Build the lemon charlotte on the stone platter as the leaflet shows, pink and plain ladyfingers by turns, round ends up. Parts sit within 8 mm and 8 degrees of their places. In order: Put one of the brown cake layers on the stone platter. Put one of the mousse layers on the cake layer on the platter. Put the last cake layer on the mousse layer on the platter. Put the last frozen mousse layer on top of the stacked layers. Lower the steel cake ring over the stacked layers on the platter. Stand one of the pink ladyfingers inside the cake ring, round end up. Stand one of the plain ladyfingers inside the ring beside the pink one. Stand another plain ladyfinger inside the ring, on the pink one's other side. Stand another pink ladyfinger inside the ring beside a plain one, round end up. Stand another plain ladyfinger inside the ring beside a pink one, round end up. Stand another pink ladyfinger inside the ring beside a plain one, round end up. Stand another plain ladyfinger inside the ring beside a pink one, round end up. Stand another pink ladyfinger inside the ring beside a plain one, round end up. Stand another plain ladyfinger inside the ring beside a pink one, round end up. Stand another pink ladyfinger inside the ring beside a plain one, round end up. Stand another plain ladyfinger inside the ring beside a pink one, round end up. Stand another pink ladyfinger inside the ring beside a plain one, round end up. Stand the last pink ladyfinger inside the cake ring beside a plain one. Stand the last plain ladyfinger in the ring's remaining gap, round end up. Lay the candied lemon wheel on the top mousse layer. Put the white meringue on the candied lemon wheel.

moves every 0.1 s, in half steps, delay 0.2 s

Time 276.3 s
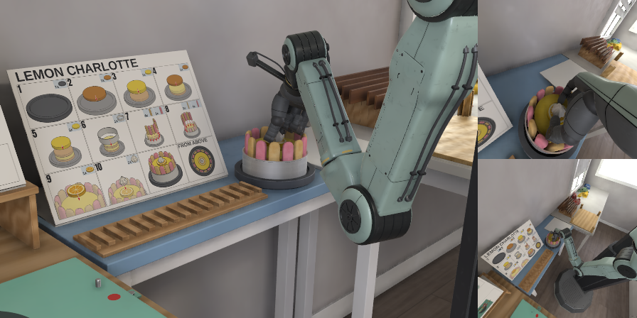C519 R526606582469595506537506593019t522529629i523581630m508553579r487550570e563609491

R500498500m500500505r500500505
R500496500m500500504r500500503
R500494500
R500494500
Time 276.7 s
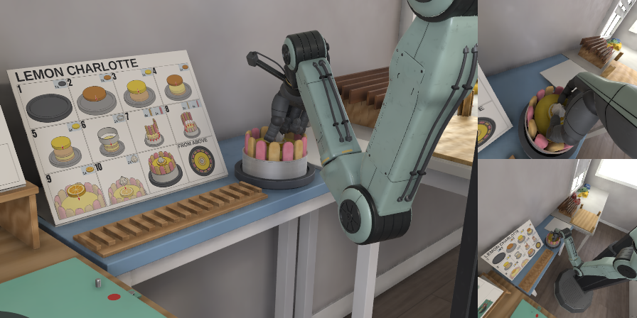C519 R526605582469595506537506593017t522531629i523582630m508552588r487549579e563609491

R500490500502500500500
R500480500504502500500
R500470498506502497500
R500460498508502497500
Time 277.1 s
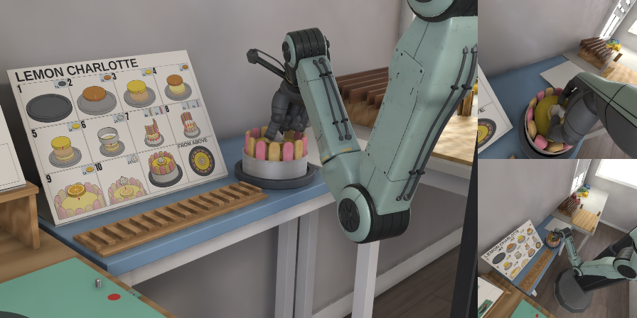C519 R526603582470595507538505593017t522531629i523582630m508552589r487549579e562609492

R498456500506500495500
R499460512501488492500
R496466526499472490500
R498478538495460486500
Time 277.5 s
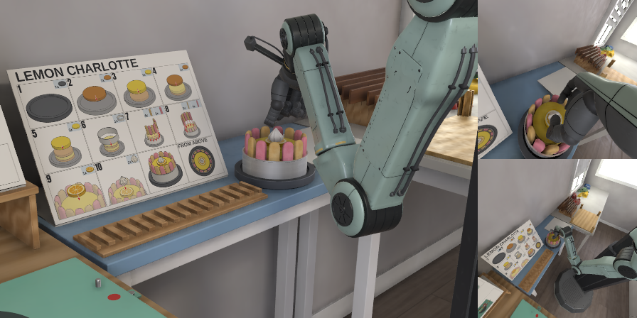C519 R526595582472595511537500593017t522531629i523582630m508552589r487549579e560607495

R498488542495452484500
R496494545495450484500
R496498545495450484500
R498498544497448484500
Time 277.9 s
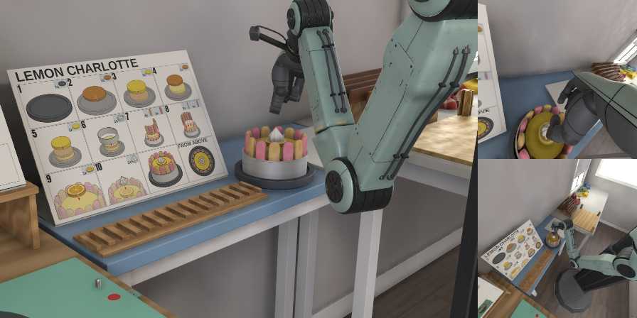C519 R525591590481598500507501600017t522531629i523582630m508552589r487549579e558602507

R500500542499448486500
R498500542499448488500
R500500540499448488500
R501498536499452488500
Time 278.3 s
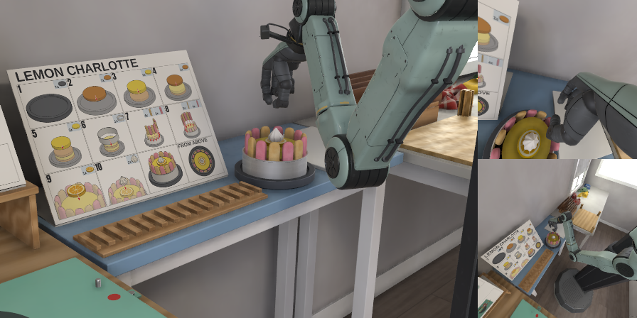C519 R526591599495600492468506594017t522531629i523582630m508552589r487549579e559595519

R501500532499458490500
R500500522497468492500
R501498510497480494500
R502498504498490498500
